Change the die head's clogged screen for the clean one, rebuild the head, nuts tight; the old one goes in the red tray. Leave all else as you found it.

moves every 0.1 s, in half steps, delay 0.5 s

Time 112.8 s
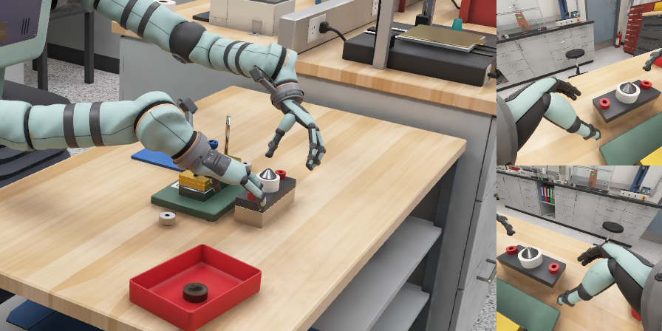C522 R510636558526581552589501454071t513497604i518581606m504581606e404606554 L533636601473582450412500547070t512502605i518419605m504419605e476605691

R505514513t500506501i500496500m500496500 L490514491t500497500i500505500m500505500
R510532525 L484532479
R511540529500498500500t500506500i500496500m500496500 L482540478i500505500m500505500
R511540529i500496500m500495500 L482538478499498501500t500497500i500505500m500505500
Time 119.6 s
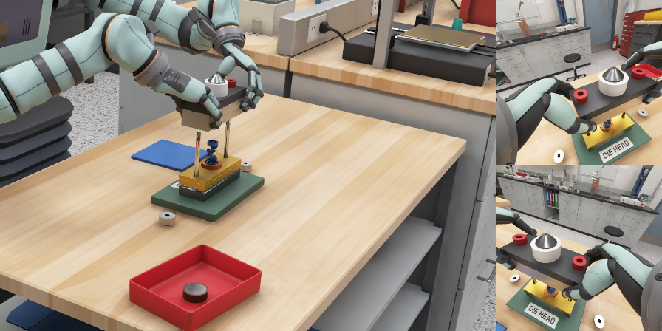C522 R490611580525582551589501454047t511508605i516568605m503568605e392603544 L502611605472581449411499546047t512491605i517431605m503431605e479603707

R494494503494500497500 L498498509493500496500
R494494503494500497500 L498498509494500497500t504456484m500518496
R493494502 L496498507
R493496502 L496496507
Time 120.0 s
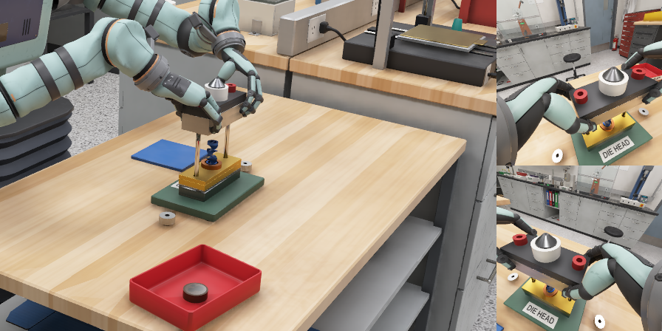C522 R490612580526583549589499454047t512508605i517568605m503568605e392604544 L502613605473581447411500546047t512491605i517431605m503431605e478606708

R494496500 L496496507
R494496500 L496498507
R493496502 L496498507
R493496502 L496496507
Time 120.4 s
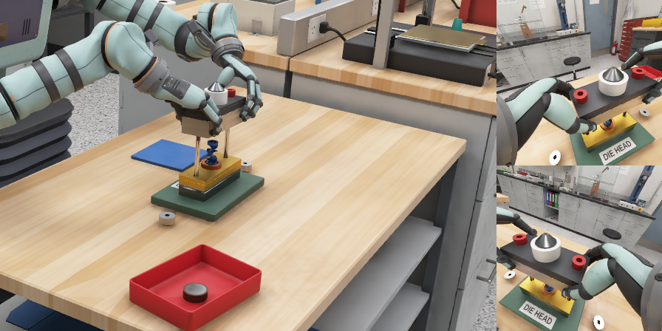C522 R490614581527585546589496455047t512508605i517568605m503568605e392605544 L502616605474579444411503546047t512491605i517431605m503431605e477609709

R494496500503500500500 L497496506501500501500
R494496500504500501500 L497496506504500501500
R496496499504502501500 L497494506504500501500
R496498499504502501500 L499494504504500501500
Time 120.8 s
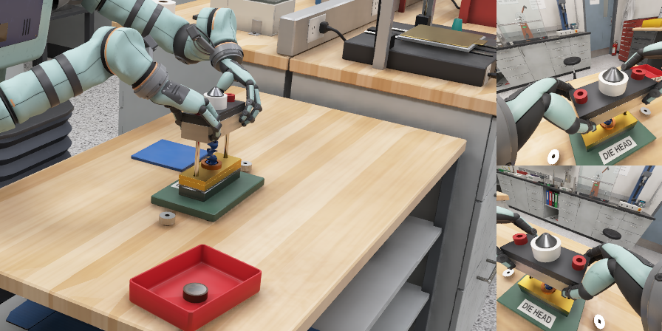C522 R490617580527585546589496455047t512508605i517568605m503568605e391606544 L502618605474579444411504546047t512491605i517431605m503431606e476610710

R496496499504500501500 L499494504
R496496499 L497496506
R496496499 L497496506
R494496500497500497500 L497498506499500499500
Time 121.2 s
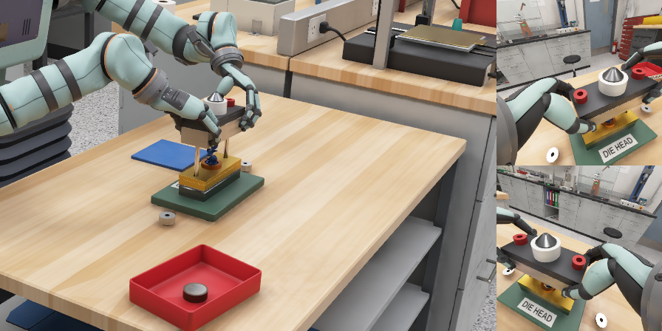C522 R490619580526584548589498455047t512508605i517568605m503568605e391608545 L502620605474580446411502546047t512491605i517431605m503431606e476610709

R494492500 L497494506
hold
L497486506
hold
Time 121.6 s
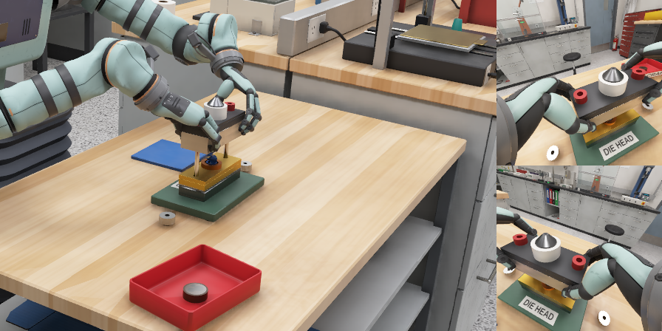C522 R490621580525583550589500455047t512508605i517568605m503568605e390609545 L502622605473581447411500546047t512491605i517431605m502431606e476611709

hold
R496494499 L497496506
R496510499 L497510506
R496520499503502500500 L499518504501500501500
R496520499504502501500 L499518504504500501500
R496514499504500501500 L497512506
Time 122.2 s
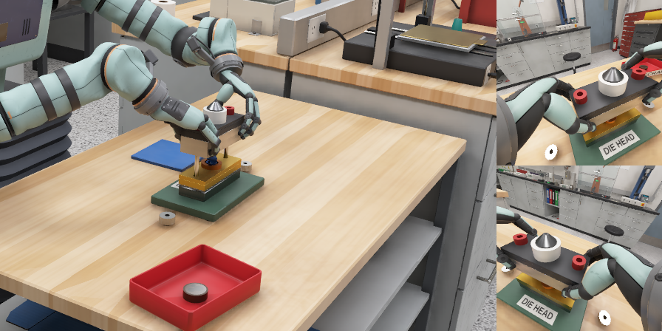C522 R490623580526584549589499455047t512508605i516568605m503568605e390610545 L502623605473581447411501546047t511491605i517431605m502431606e475611709

R494506500 L497504506
R493498499 L497498506
L497492506500500500500
hold
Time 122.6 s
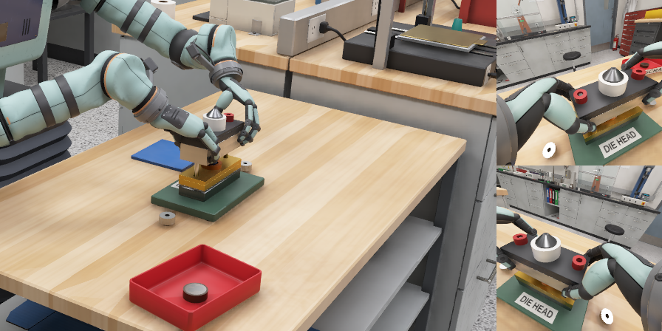C522 R490628580526583550589500454047t512508605i517568605m503568605e389613547 L503629605473581448411499546047t511491605i517431605m502431606e474614708

hold
hold
R497498500t503533492i500478495m500487497 L497500503t503467492i500522496m501513497
R497500500t501510499i500493499m500496499 L497502503t501490499i500507499m500504499
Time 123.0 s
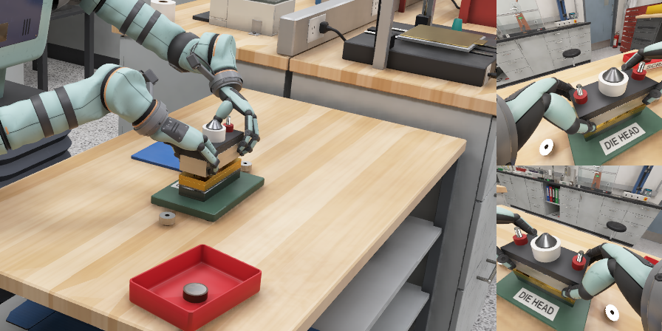C522 R490632580525582551589501455047t512508605i517568605m503568605e388614547 L502632605473581449411499546047t511491605i517431605m503431606e474615709

R496500502t500499500i500501500m500501500 Lt500501500i500499500m500499500
Ri500501500m500501500 Lt499502500i500499500m499499500
Rt500498500i500501500m500501500 Lt499502500i500499500m500499500
R497496497t500498500i500502500m500502500 L499496504t500502500i500498500m500498500
R486484479t500494499i500506500m500506500 L508484524t500505499i500494500m500494500
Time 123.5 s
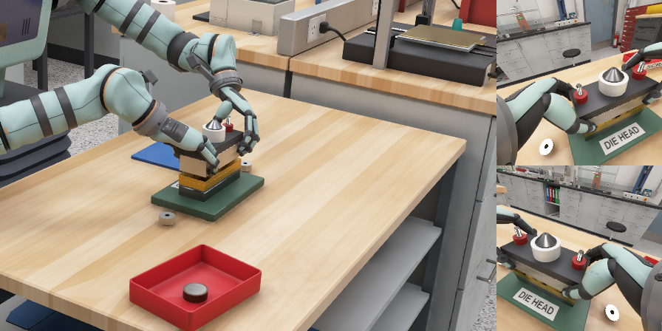C522 R490632580525582551589501454048t512508605i517568605m503569605e388614547 L502632605473581449411499546048t512491605i517431605m503431606e473615708

R477472460t500491499i500511500m500511500 L519472544t501509499i500489500m500489500
R473468453t500491500i500512500m500512500 L523468551t501510500i500488500m500488500
R475470456t500495500i501507500m500507500 L522470547t501506500i500493500m501493499
R485480472i501501500m500501500 L513480528i500499500m501499499
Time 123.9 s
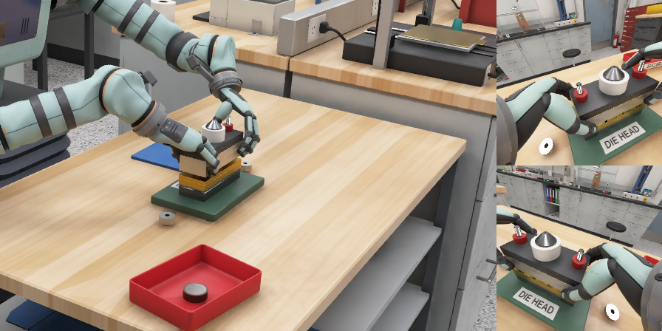C522 R489632580525582551589501454053t512505605i517571605m503571606e388614547 L502632605473581449411499546053t511494605i518429605m503428606e473615708

Rt500501500 L503492508t500499500i500503500m501502500
R497496500i500498500 Lt500499500m500502500
hold
hold
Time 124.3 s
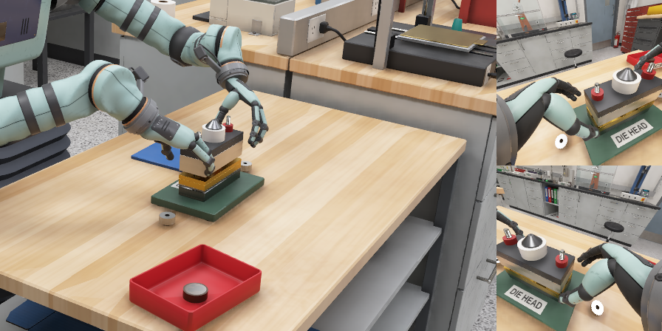C522 R485627571525582551589501454074t512496604i517583605m503582606e382610542 L507627614473581449411499546074t512503604i518416605m503417606e475611717

Lt500501500i499499500m500505500
Lt500503500i498496500m500523494
Lt500506499i496494499m501540476
Lt500506499i496494499m502538462
